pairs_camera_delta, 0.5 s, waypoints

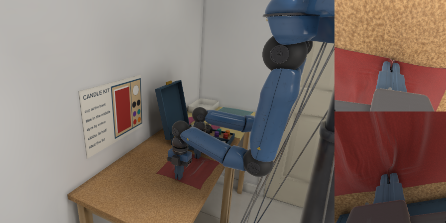R 158 227 1212, -1 95 32, -86 -17 48, 3. L 52 286 1040, -2 94 33, -86 -18 47, 2. Base. Camera 626, 0 -94 -33

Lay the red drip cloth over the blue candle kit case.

R: position x=+16 y=-124 z=-30 rotation rx=-8.5 ry=-0.4 rz=+14.0 grip=+3 | L: position x=+2 y=-127 z=-22 rotation rx=+0.7 ry=-2.4 rz=+17.0 grip=-2 | base forward=+0 left=+0 turn_left=+0.0
